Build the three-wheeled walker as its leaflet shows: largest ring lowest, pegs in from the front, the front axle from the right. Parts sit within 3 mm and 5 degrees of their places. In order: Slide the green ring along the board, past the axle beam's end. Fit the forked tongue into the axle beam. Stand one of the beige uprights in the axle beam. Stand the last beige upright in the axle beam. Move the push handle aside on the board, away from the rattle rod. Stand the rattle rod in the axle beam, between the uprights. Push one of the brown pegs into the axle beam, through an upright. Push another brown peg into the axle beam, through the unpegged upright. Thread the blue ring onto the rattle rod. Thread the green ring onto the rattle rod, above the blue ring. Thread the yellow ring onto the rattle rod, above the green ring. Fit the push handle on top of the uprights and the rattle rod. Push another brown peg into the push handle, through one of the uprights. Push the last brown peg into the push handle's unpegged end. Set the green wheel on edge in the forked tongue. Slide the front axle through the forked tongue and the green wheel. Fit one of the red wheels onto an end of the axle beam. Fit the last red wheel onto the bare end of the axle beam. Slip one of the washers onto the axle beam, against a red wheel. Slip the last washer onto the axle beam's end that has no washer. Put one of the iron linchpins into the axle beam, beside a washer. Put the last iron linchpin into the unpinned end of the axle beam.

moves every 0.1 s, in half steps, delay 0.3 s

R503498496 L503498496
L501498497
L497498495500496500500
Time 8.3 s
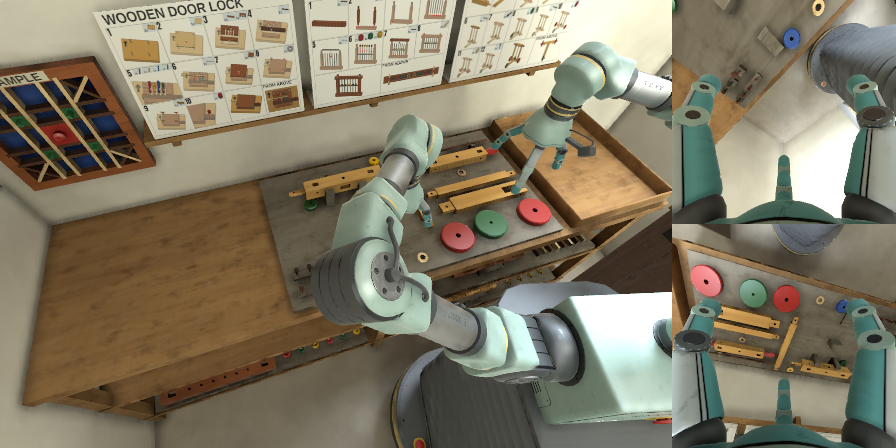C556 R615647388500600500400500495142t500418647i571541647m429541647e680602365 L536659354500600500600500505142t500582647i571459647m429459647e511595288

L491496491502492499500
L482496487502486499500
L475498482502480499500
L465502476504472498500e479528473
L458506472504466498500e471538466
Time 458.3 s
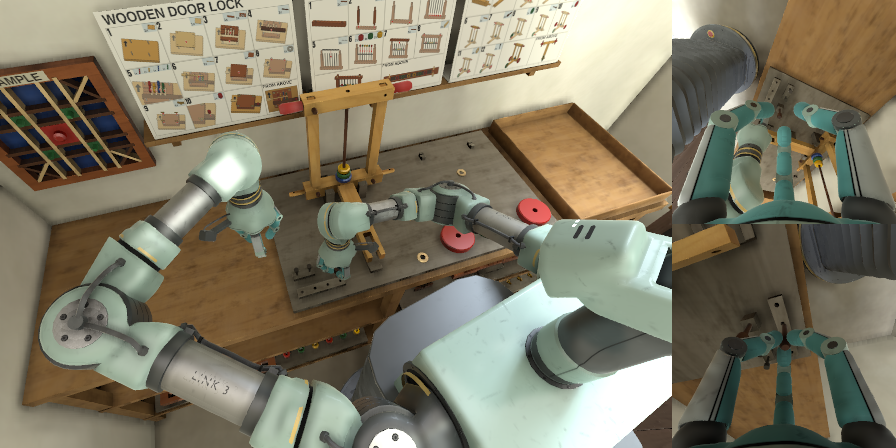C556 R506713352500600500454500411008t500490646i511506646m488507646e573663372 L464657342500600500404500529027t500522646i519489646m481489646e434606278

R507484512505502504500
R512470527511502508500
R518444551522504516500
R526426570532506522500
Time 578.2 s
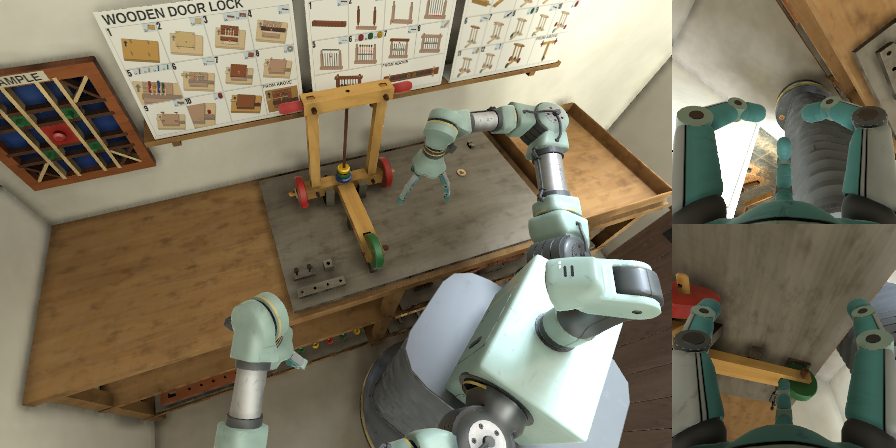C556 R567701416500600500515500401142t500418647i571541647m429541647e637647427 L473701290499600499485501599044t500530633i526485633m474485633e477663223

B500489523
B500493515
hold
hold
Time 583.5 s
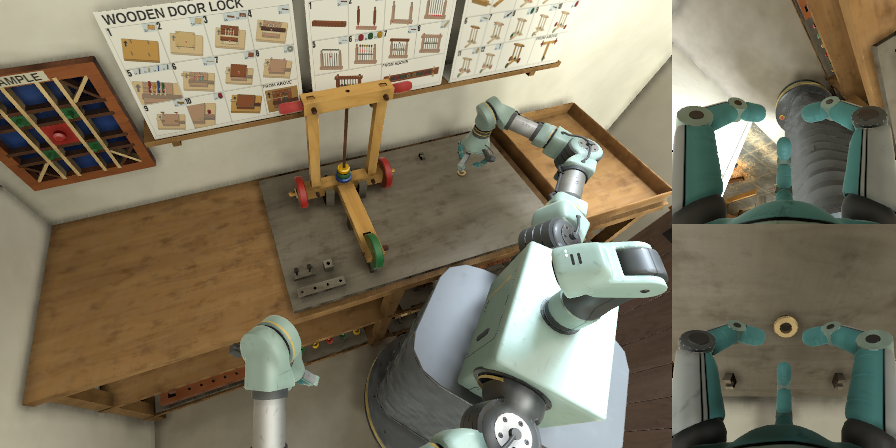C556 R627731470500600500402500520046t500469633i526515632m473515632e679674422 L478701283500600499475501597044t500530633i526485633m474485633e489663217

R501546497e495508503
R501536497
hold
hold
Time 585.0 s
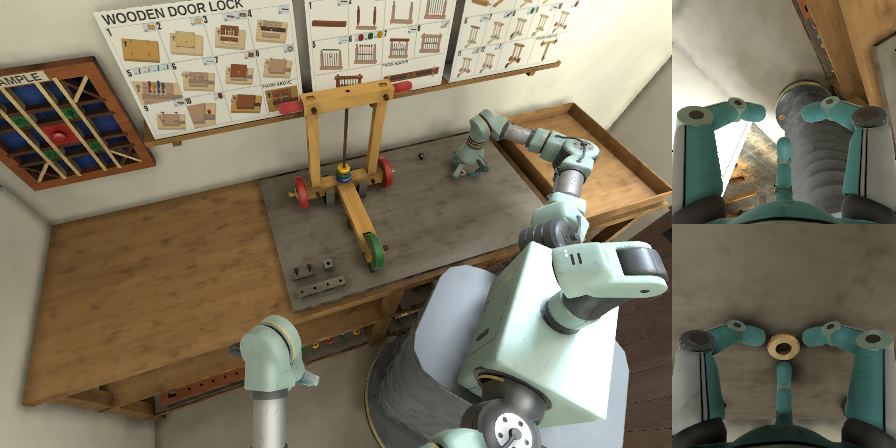C556 R626743470500600500402500521045t500469633i526515632m473515632e678675423 L478701283500600499475501597044t500530633i526485633m474485633e489663217

Rt500505500i496498500m504497500
Ri496498500m504498500
R504504498t500504500i496498500m504498500
Rt500499500i499499500m501499500
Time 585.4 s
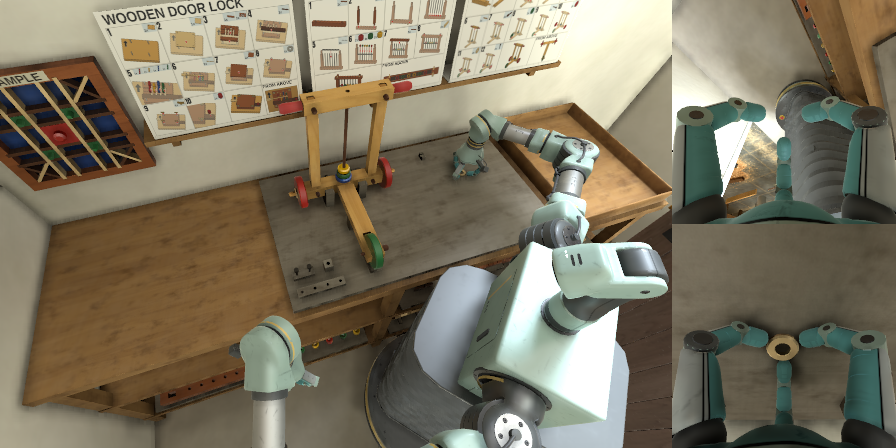C556 R626743470500600500402500521036t500474632i522513632m478513632e678675423 L478701282500600499475501597044t500530633i526485633m474485633e489663217

Rt500501499i496498498m504497498
R504502498t500504498i493496496m507496496
R504502498t500505498
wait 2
R502490499
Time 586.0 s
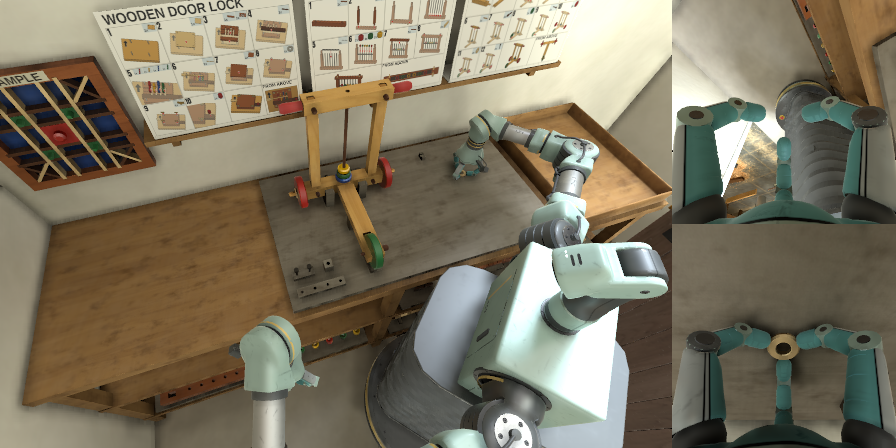C556 R626743470500600500402500521031t500476631i520512631m480512631e678675423 L478701282500600499475501597044t500530633i526485633m474485633e489663217

R502476499
R502462499
R494452497498500501500
R459460487488502504500
R418472482477504508500
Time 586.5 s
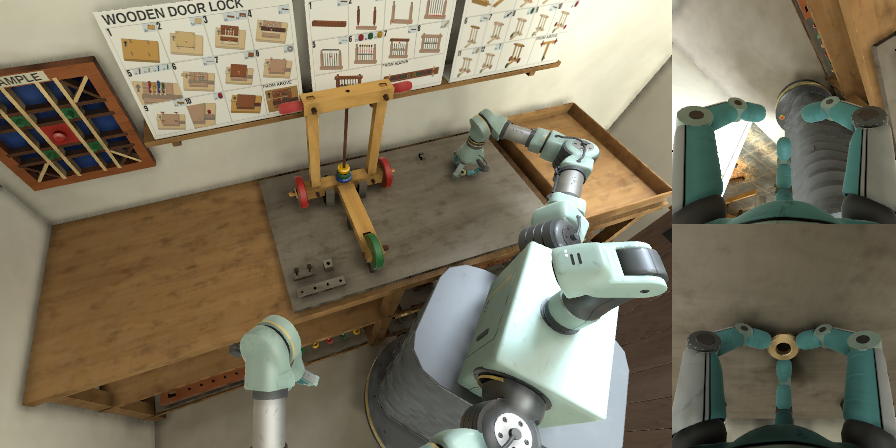C556 R626741470500600500402500521031t500476632i520512631m480512631e678675422 L478701283500600499475501597044t500530633i526485633m474485633e489663217

R388482476465506511500
R375488473460508514500
R377490472457512518500
R384490473459514521500
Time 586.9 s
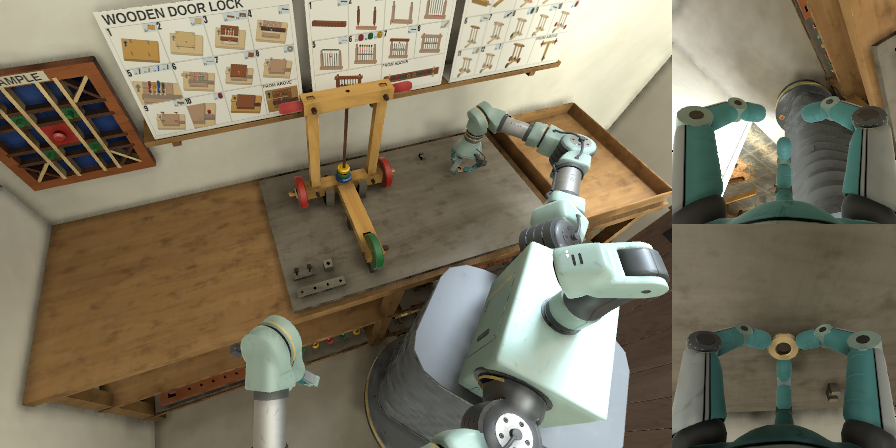C556 R616736468497599490403499523031t500476632i520512631m480512631e671670427 L478701282499600499475501597044t500530633i526485633m474485633e489663217

R396490474461518525500
R407488474464518526500
R420488477465520528500
R430488478468522528500
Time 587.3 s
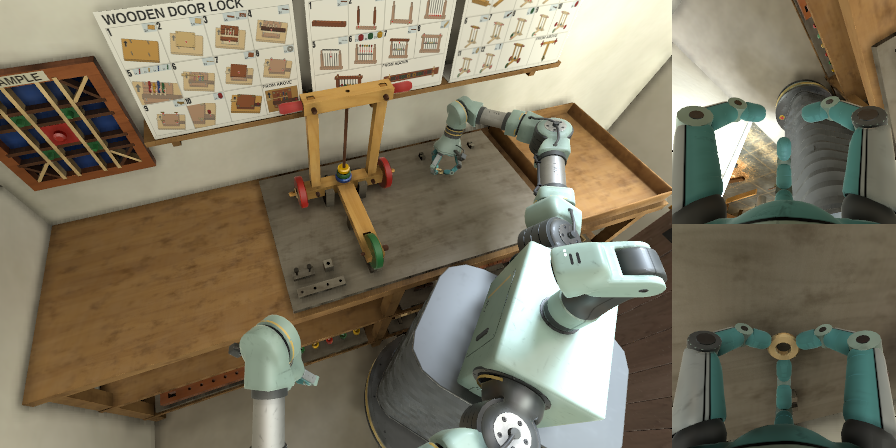C556 R597735463485594468405495530031t500476632i520512631m480512631e656665434 L478701283500600499475501597044t500530633i526485633m474485633e489663217

R440490480469524532500
R448490482472524533500
R456488485476524535500
R463488486477524537500
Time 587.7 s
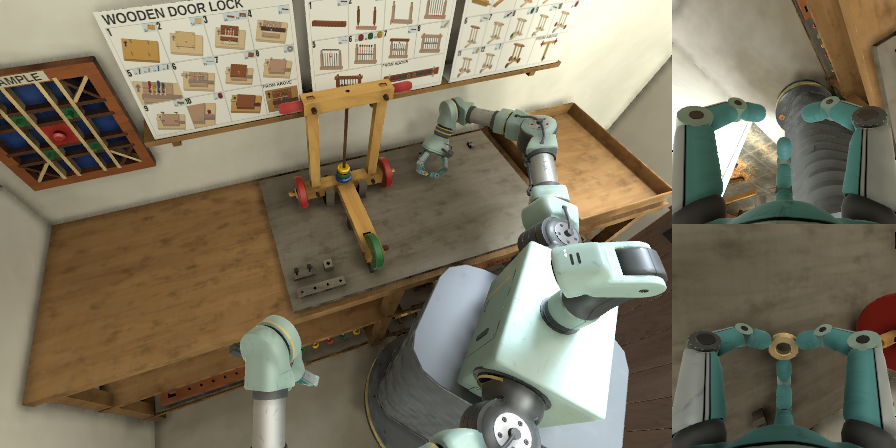C556 R584734460467583454410488543031t500476632i520512631m480512631e649666435 L478701283500600499475501597044t500530633i526485633m474485633e489663217

R467488488479526538500i494496497m506495497
R472490490480526540500
R474490493483524541500
R475490495486524541500
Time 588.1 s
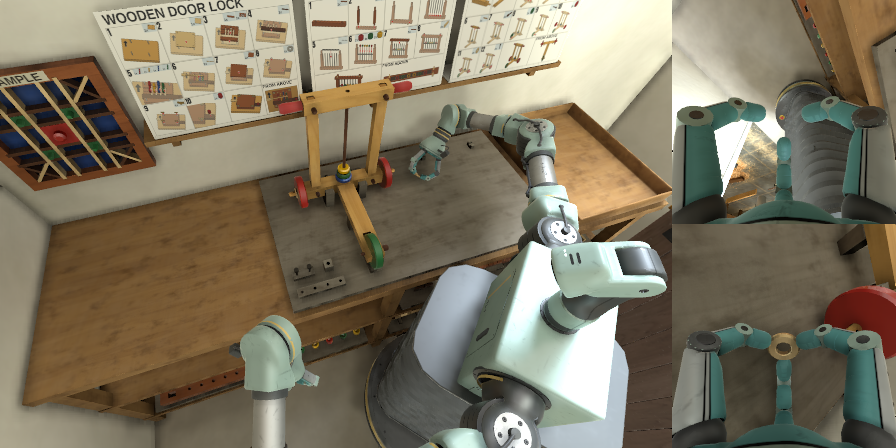C556 R577732457446568450420478556031t500476632i520511631m480511632e651669435 L478701283500600499475501597044t500530633i526485633m474485633e489663217

R476490497487522541500
R474490498488522542500
R472490499489522544500
R472492499490522546500
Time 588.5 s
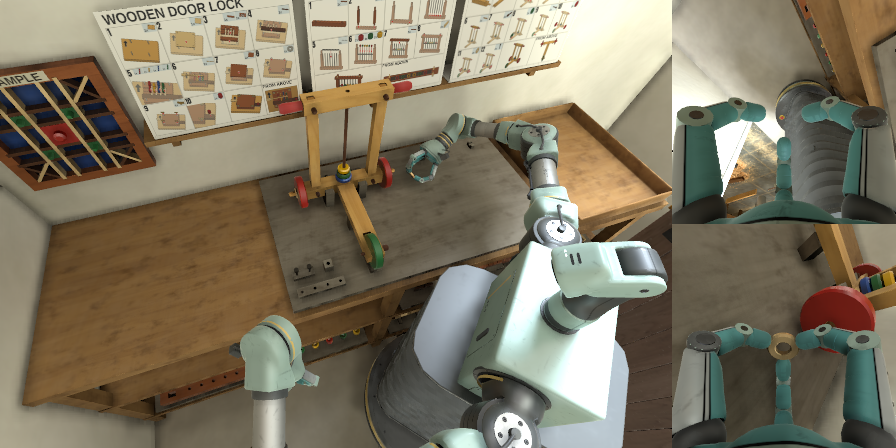C556 R572730457427549453434468568031t500476632i520511631m480511632e655672434 L478701283500600499475501597044t500530633i526485633m474485633e489663217

R470492502492520545500
R468492503494518544500
R469492505496518543500
R472494506496516540500
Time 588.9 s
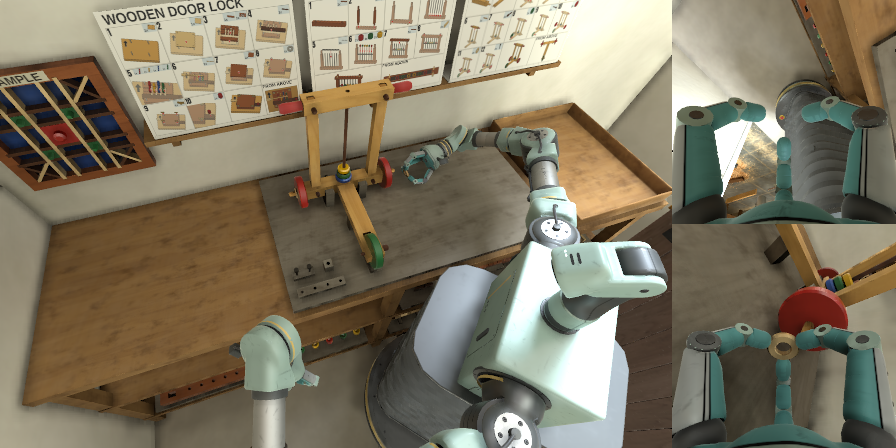C556 R567729457412527460452458577031t500476632i520511631m480511632e656676433 L478701283500600499475501597044t500530633i526485633m474485633e489663217

R477496503496512531500
R483496502498510522500
R491496500499506512500
hold
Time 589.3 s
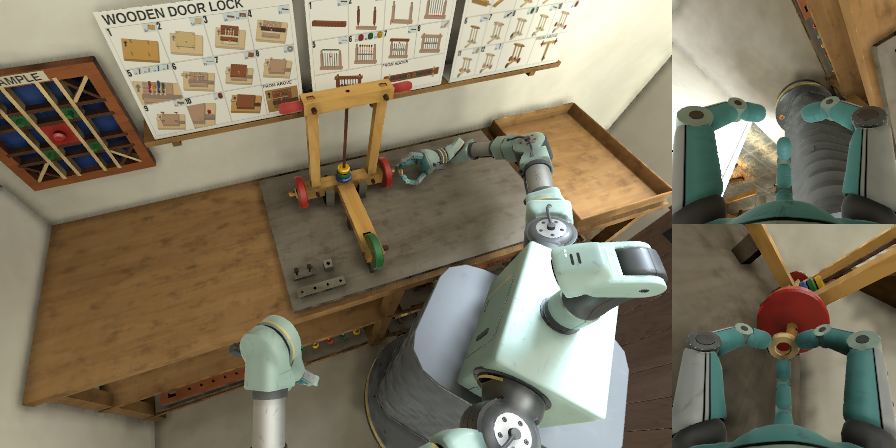C556 R561728459406505467469451582031t500476632i520511631m480511632e652681434 L478701283500600499475501597044t500530633i526485633m474485633e489663217

hold
R501496497501500502500
hold
hold
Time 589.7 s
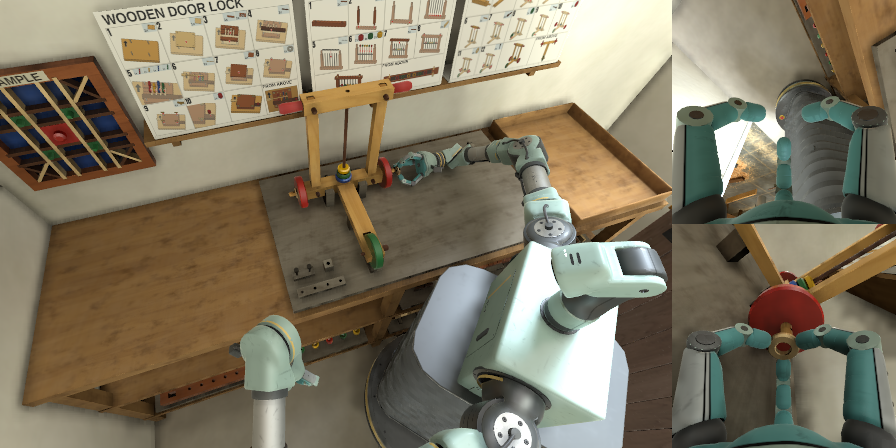C556 R560727459405501470473450583031t500476632i520511631m480511632e651682434 L478701283500600499475501597044t500530633i526485633m474485633e489663217

hold
R499494498m507497497
R496492497501500497500
R492490497
R491492496
R488494495
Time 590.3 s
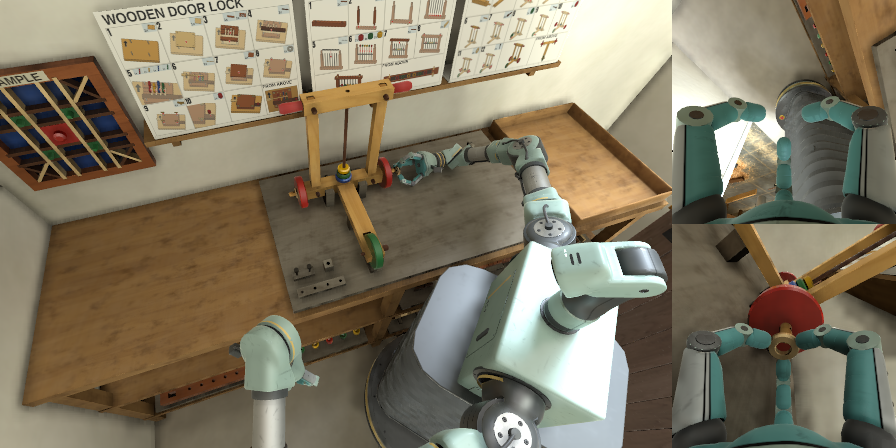C556 R560727459405500470474450582031t500476632i520511631m480511632e651682434 L478701283500600499475501597044t500530633i526485633m474485633e489663217

R487496493
R486496494
R487496493
R487496493
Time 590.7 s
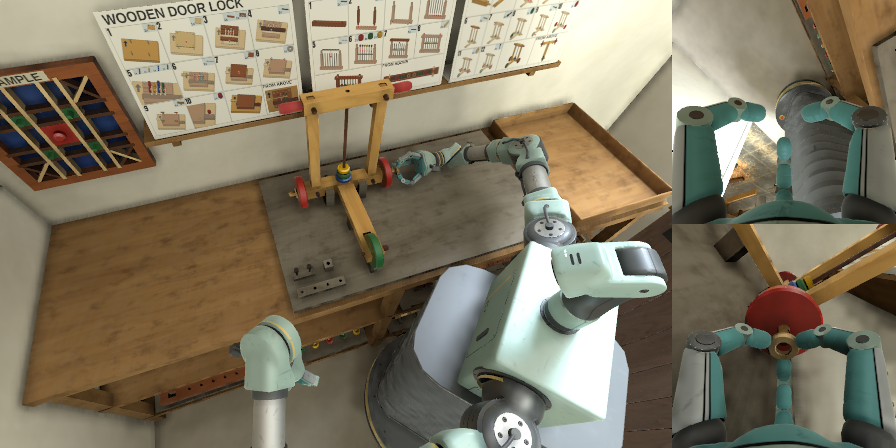C556 R558727459405501470473450582031t500476632i520511631m480511632e650682434 L478701283500600499475501597044t500530633i526485633m474485633e489663217

R487496493
R486496491
R486496491
R486496491
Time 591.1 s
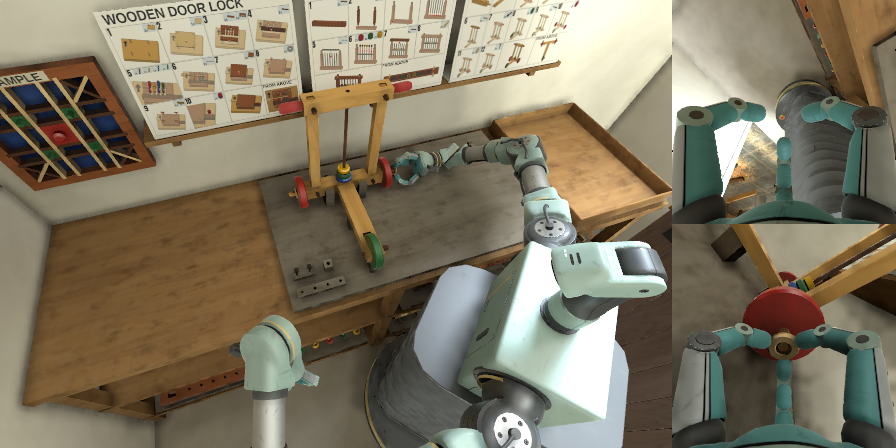C556 R556727458405501470473450582031t500476632i520511631m480511632e650682434 L478701283500600499475501597044t500530633i526485633m474485633e489663217

R486496494
R486498494
R487498493
R487498493
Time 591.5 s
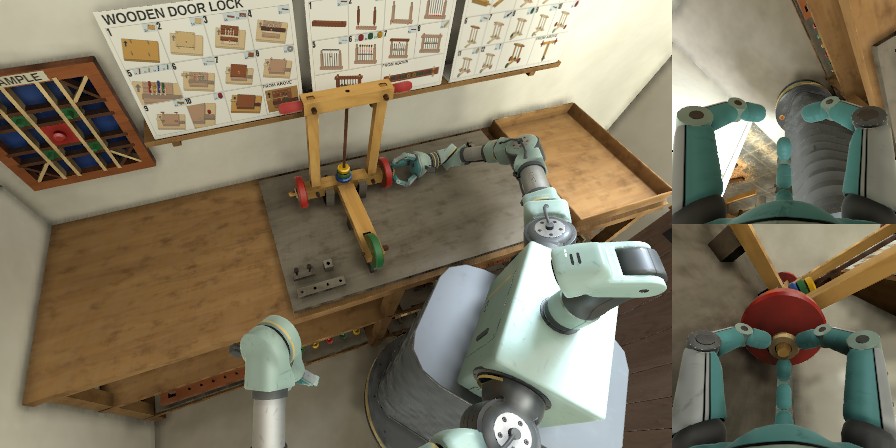C556 R554726457405501470473450582031t500476632i520511631m480511632e649682434 L478701283500600499475501597044t500530633i526485633m474485633e489663217

R489496492
R490496494
hold
hold
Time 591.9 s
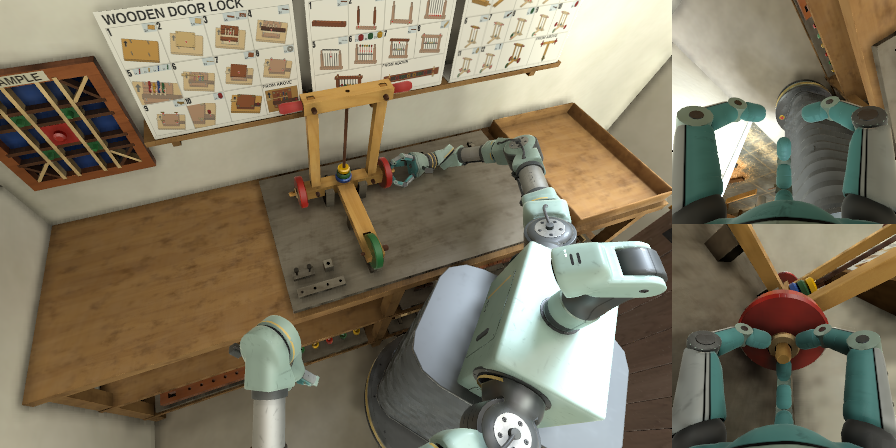C556 R552727457405501469473450582031t500476632i520511631m480511632e647683435 L478701283500600499475501597044t500530633i526485633m474485633e489663217

hold
Rt500503498i495497497m505497497
Rt500501499i498499499m502499499
Rt500499500i501500500m499500500
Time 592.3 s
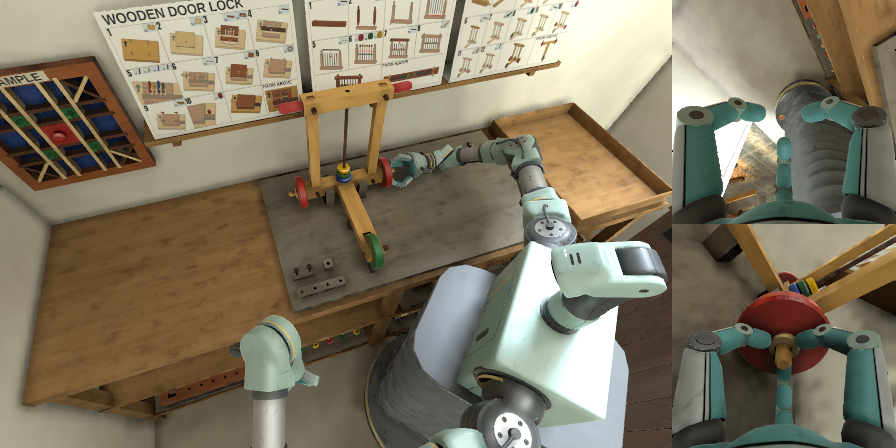C556 R551727456405501470473450582031t500475632i520511631m480511632e647683435 L478701283500600499475501597044t500530633i526485633m474485633e489663217

Rt500498500i502501500m498501500
Rt500497500i503502500m497502500
Rt500496500i504502500m496502500
Ri503502500m497502500
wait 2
Rt500498501i501501501
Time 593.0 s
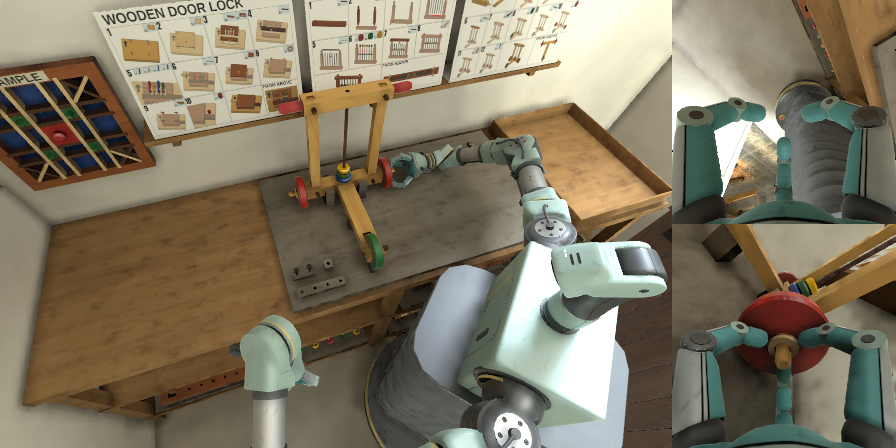C556 R551727456405501470473450582040t500471632i524513631m476514632e647683435 L478701283500600499475501597044t500530633i526485633m474485633e489663217

Rt500500501i498499499m502499499
Rt500503500i495497499m505497498
Rt500503499i495497498m505497498
Rt500499500i503502502m497502502
hold
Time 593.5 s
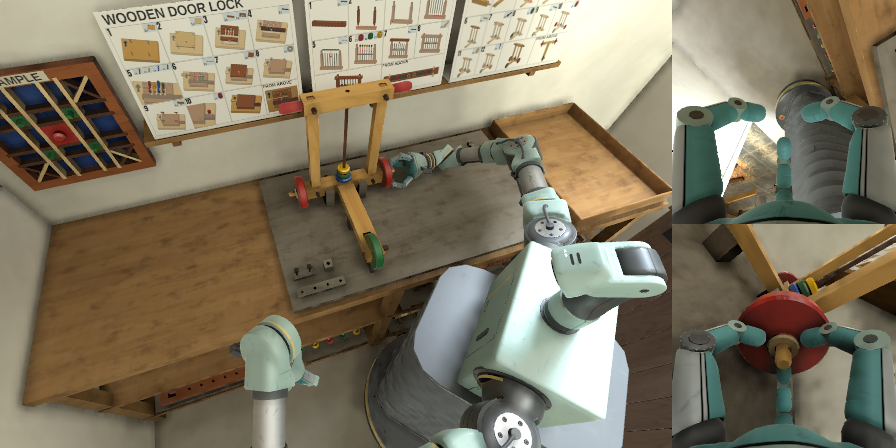C556 R551727456405501470473450582039t500471632i523513631m477513631e647683435 L478701283500600499475501597044t500530633i526485633m474485633e489663217

Ri505503502m495503502
R504496498
R512496501i503502501
R526496507
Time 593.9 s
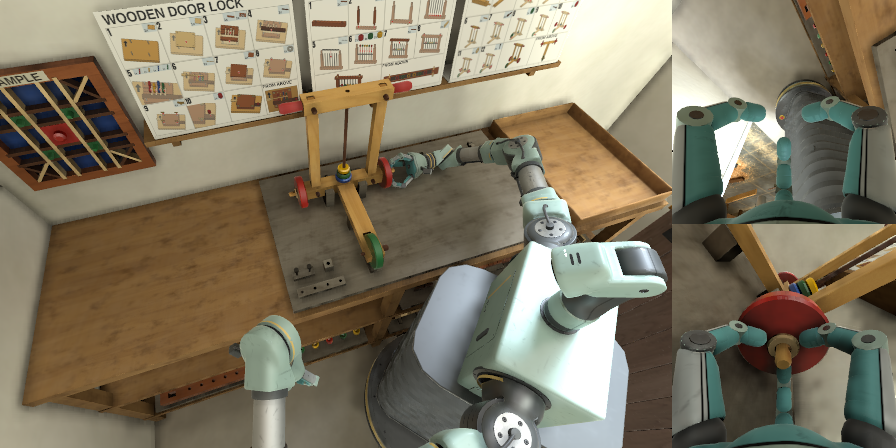C556 R551727456405501470473450582042t500470632i524514632m475514632e647683435 L478701283500600499475501597044t500530633i526485633m474485633e489663217

R549496512i501501500
R564492518t500497502i504503504m495503504
R561466517t500493509i511507514m488507514
R545442512t500482513i514508512m485509512
